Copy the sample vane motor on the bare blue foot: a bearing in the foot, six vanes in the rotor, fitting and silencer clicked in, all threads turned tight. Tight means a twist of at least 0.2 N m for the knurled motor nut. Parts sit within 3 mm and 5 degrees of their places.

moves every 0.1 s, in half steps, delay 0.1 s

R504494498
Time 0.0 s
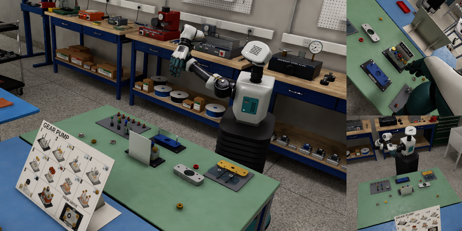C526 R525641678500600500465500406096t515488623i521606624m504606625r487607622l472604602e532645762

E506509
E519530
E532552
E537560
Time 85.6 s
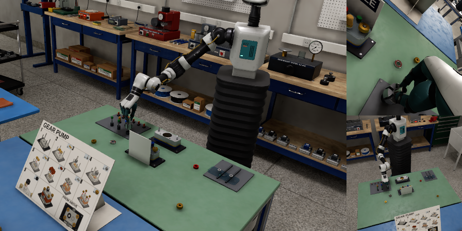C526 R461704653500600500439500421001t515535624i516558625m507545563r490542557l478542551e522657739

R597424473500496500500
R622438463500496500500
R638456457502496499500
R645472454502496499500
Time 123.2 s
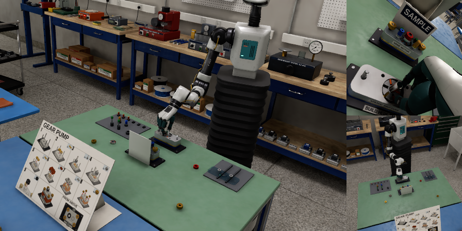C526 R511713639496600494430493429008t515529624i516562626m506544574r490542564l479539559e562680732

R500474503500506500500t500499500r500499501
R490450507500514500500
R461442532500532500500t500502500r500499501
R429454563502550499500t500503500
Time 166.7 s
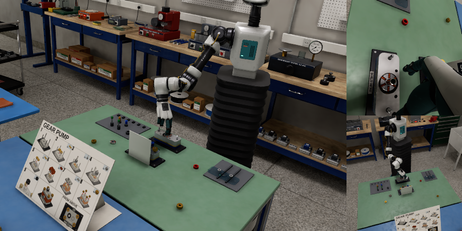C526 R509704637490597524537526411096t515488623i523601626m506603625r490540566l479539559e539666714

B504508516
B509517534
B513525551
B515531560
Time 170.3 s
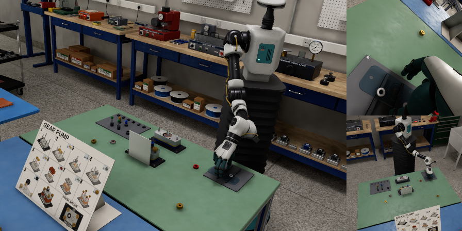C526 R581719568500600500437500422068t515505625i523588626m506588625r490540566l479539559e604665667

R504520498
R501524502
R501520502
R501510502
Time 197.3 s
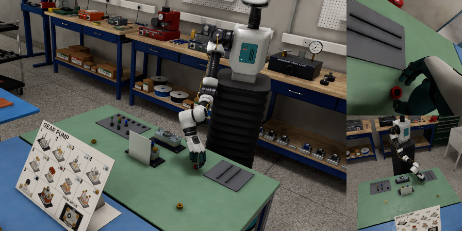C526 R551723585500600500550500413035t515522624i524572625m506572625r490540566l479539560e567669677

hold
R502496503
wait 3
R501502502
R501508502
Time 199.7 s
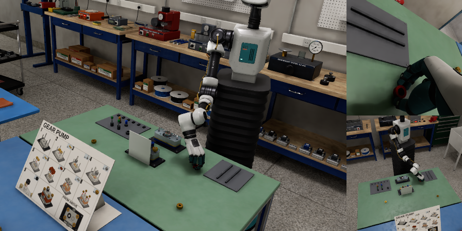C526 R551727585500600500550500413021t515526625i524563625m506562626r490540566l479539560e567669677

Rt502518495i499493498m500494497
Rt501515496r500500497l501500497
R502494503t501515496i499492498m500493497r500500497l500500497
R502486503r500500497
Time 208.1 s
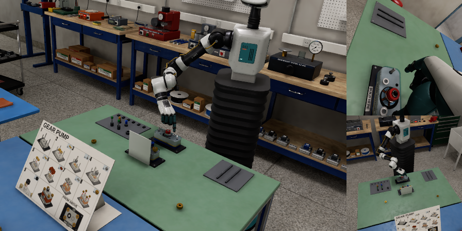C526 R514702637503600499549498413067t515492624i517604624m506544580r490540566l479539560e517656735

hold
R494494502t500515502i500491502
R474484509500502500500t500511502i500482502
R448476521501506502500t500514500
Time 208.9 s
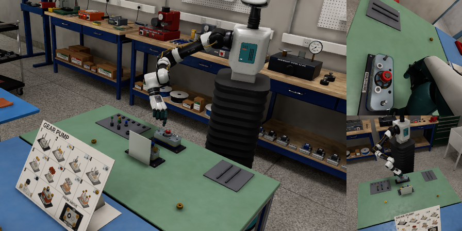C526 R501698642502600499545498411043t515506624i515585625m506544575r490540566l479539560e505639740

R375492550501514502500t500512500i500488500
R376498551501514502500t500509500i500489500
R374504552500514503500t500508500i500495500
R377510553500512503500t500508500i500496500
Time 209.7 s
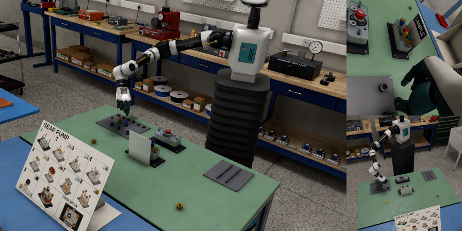C526 R453700661500600499530499405013t515526624i516565625m506543574r490540566l479539559e500629735

R469540516t500502500i500497500m499500500l500499500
R488534507501502502500t500500501i500501501
R500520503t500504499i500497499l500500499
Rt500501500i500501500
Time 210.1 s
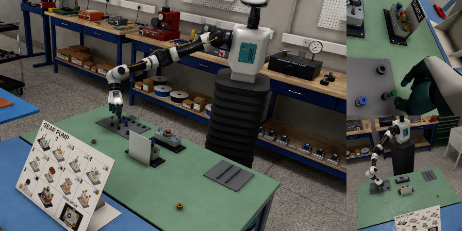C526 R444708665501600500526499404012t515527624i515564625m506543574r490540566l479539560e502637725

hold
hold
hold
hold
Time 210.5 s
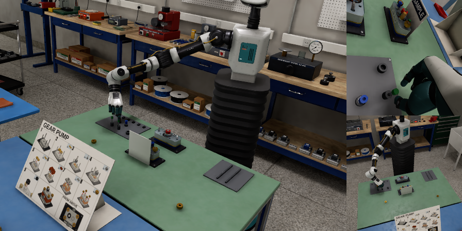C526 R444709665500600500526500403011t515528624i516565625m506543574r490540566l478539559e503638724

R506492501
R507492502
hold
hold
hold
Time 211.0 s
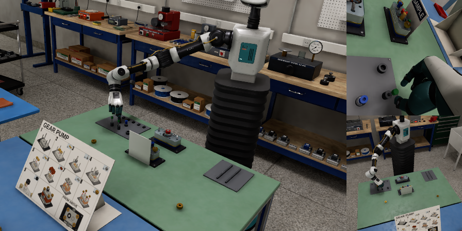C526 R444709665500600500526500403011t515528624i516565625m506543574r490540566l478539559e502637725

R508502501
R508508501
R508516501
R506518501
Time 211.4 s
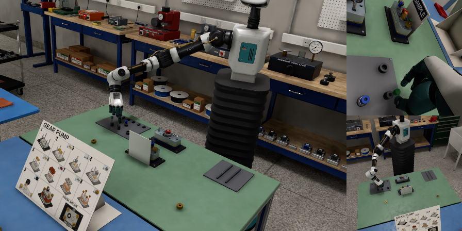C526 R445710665500600500526500403011t515528624i516565625m506543574r490540566l478539559e503638725

R506516501
hold
R506500501
hold
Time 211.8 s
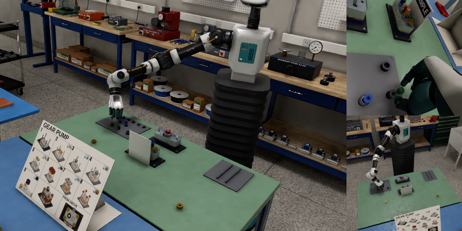C526 R445714665500600500526500403011t515528624i516565625m506543574r490540566l478539559e504640722

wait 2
Rt500505500i500496500
hold
Ri500496500
Rt500504500i500495500
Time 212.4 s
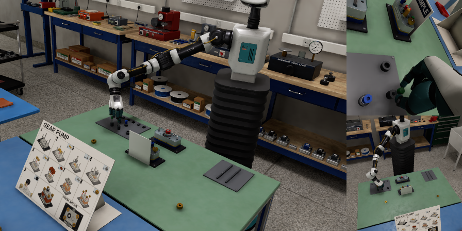C526 R445714665500600500526500403005t515532624i516562625m506543574r490540566l478539559e504640722

Rt500504500i500495500
Rt500504500i500495500
Rt500502499i500497499
Rt501506498i501493498m501500499r500500499l500500499
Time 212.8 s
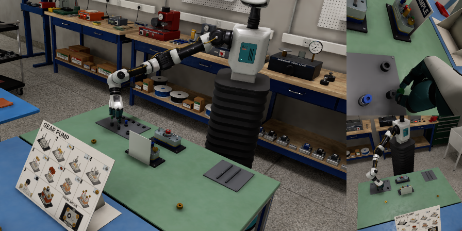C526 R445714665500600500526500403002t515534625i516559626m506543574r490540566l478539559e504640722

Rt501511496i502490496m501500497r500500497l501500497
Rt501512496i502490496
R503492500t501512496i502489496m500500497r500500497
R503482500m500500497r500500497l501501498
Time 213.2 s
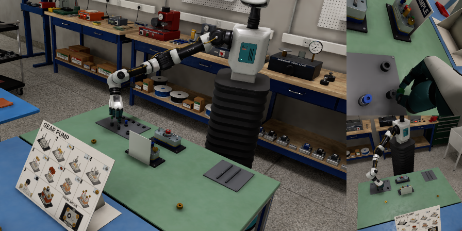C526 R445714665500600500526500403001t515535624i516558625m507544571r490540563l479539557e504640722

R504472502m500500497l501501498
R504464502m500500497r500500497l500500498
R507466502t502511497m500500497r500500497l500500498
R506476501
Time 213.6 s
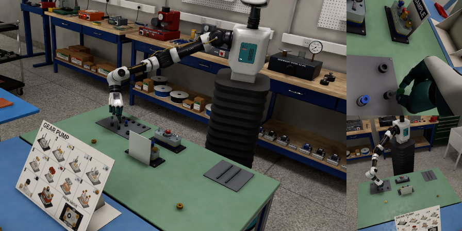C526 R445710665500600500526500403000t515535624i516558625m507544568r490540560l479540555e503638725

Rm500500497r500501498l500501498
R504494499500502500500
hold
Rm500501498r499501499l500501499
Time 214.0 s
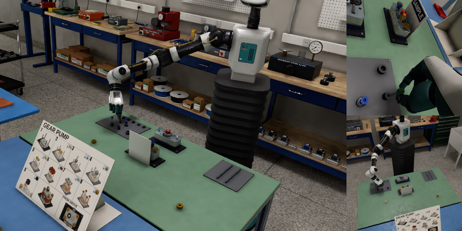C526 R445708665500600500525500403001t515535624i516558625m507544565r491541558l479541552e502637727

hold
R505484494500502500500
R508464477500508500500r500501499
R519444456500518500500
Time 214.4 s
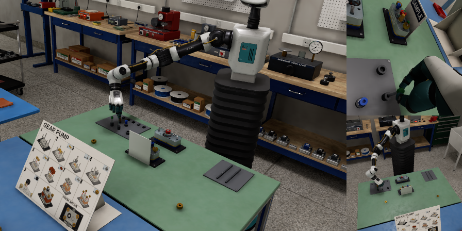C526 R445706664500600500525500403001t515535624i516558625m507545563r490541557l478541551e502636727

R541436439501524502500
R567436427500528500500
R594444419498532501500
R610454417497534500500
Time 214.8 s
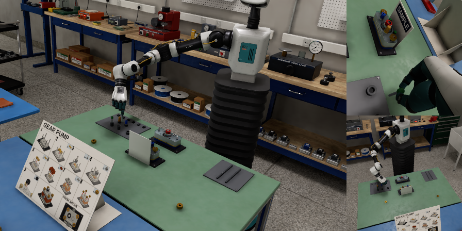C526 R453695652500600501509501400001t515535624i516558625m507545563r490542556l478542551e500630734

R621466421499534498500
R623474427499534498500
R627482432499534498500
R627488436499534498500
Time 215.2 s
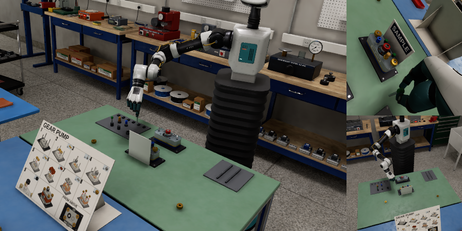C526 R476690638500600500487500401001t515535624i516558625m507545563r490542556l478542551e502633738

R619494445500532500500
R617498452500530500500
R615504463501528502500
R614510474500528500500
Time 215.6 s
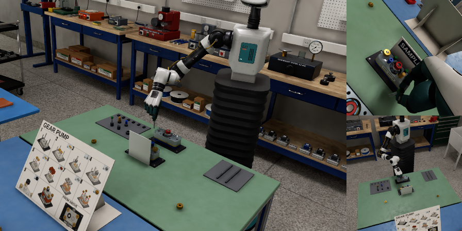C526 R498689628501600500466500406001t515535624i516558625m507545563r490542556l478542551e520660728

R601520494501526502500
R579528515501522502500
R548538521501514502500
R522542516
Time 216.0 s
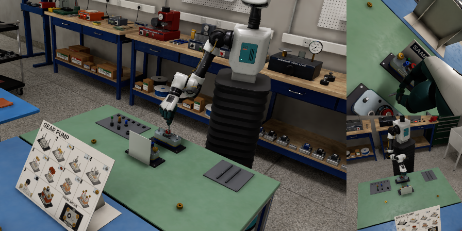C526 R516693627500600499451500413001t515535624i516558625m507545563r490542556l478542551e548678718

R505532506
R503516500502500499500
Rt503511496r500501499
R503496498
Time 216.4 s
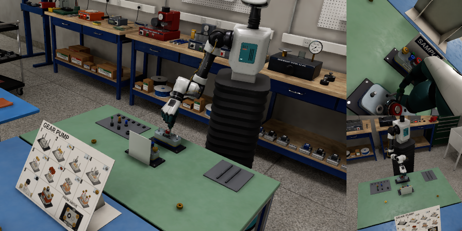C526 R517698629501600500450500413001t515535624i516558625m507545563r490542556l478542551e553680720

hold
hold
R502500499
R500504497
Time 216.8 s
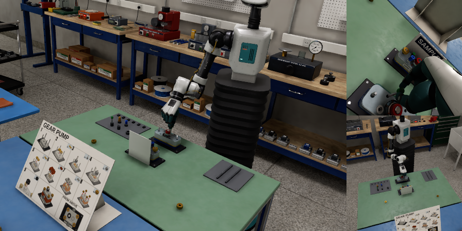C526 R517698629501600500450500413001t516536624i516558625m507545563r490543556l478542551e553680720

R500506497
R502508499
R503510500
R503510500
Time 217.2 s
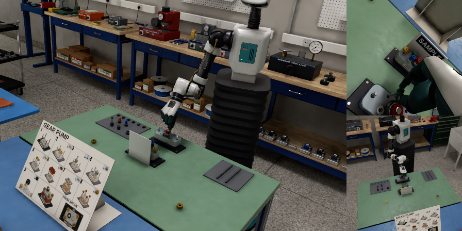C526 R517700628501600500450500413001t516536624i516558625m507545563r490543556l478542551e554680720

R503510500
R503508500
R503510500
R502508499
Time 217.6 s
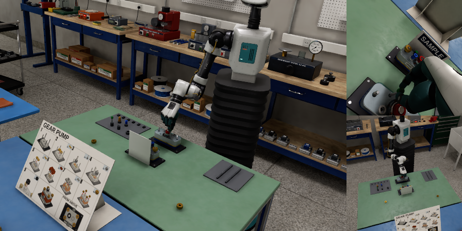C526 R517702628501600500450500413001t516536624i516558625m507545563r490543556l478542551e555680720

R502510499
R502508499
R503510500
R503508500
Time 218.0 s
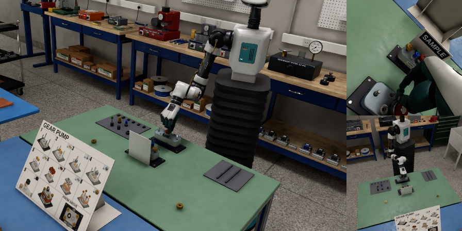C526 R517705628501600500450500413001t516536624i516558625m507545563r490543556l478542551e555680721

R503510500
R502510499
R502510499
R503508500
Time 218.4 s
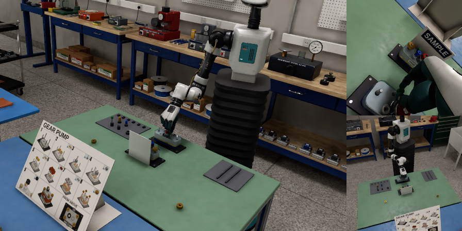C526 R517707628501600500450500413001t516536624i516558625m507545563r490543556l478542551e556680721

R503508500
R503510500
R502510499
R502510499
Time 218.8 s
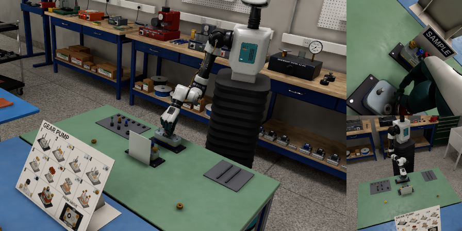C526 R517709628501600500450500413001t516535624i516558625m507545563r490543556l478542551e557680722

R503508500
R503508500t500510497
hold
hold
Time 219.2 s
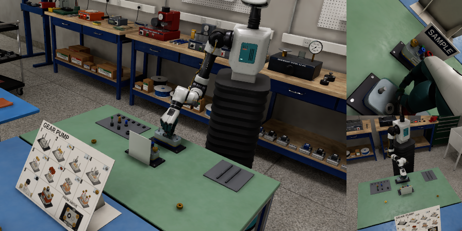C526 R517711628501600500450500413000t516536624i516557625m507545563r490543555l478542551e557681722

hold
hold
hold
R500500500
R499500498
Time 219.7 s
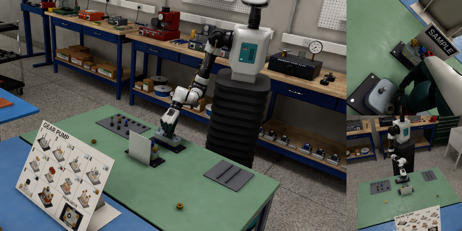C526 R517711628501600500450500413001t515535624i516558625m507545563r490543555l478542551e557681722

hold
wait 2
Rt501507498i501493498
Rt500501500i500499500
Rt500498500i500502500
